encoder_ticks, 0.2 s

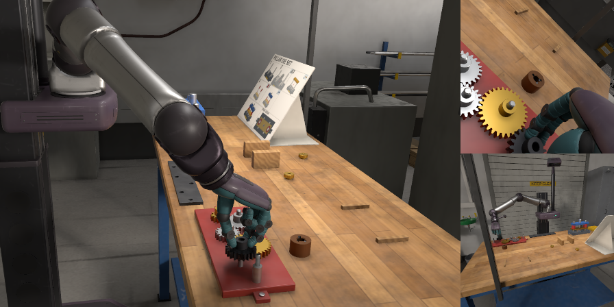R joints 84 75 33 45 6 60 -89, 368 -581 66, 0 0 -100, 98 18 0, 14, tips 15 31 124, 23 58 126, 6 60 125, -10 43 56, -22 42 51. Torso joints 761. Base. Camera 181 -1253 447, 22 92 -31, 97 -22 4
3008,2896,2426,2564,2114,2728,1040,14,15,31,124,23,58,126,6,60,125,-10,43,56,-22,42,51,761,0,0,2048

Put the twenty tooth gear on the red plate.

3007,2902,2424,2563,2114,2721,1040,0,18,52,117,21,47,122,6,50,120,-10,43,55,-21,41,52,762,0,0,2048
